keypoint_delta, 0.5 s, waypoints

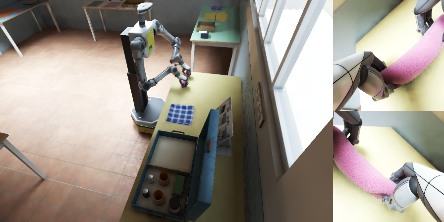R 124 1307 1684, 0 100 0, 100 0 -8, 13, tips 17 39 132, 25 68 134, 6 69 135, -11 69 132. L 169 1307 1857, 0 100 0, -91 0 42, 9, tips 17 -42 131, 24 -67 134, 6 -69 134, -12 -68 132. Base. Camera 1326, -3 71 70, 100 5 0

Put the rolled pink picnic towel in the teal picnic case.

R500480500512500498487500501t504533483i497477491m499486495r500491497 L500479500509500496492500504t503469484i498521492m499513495r500505499 B500500500
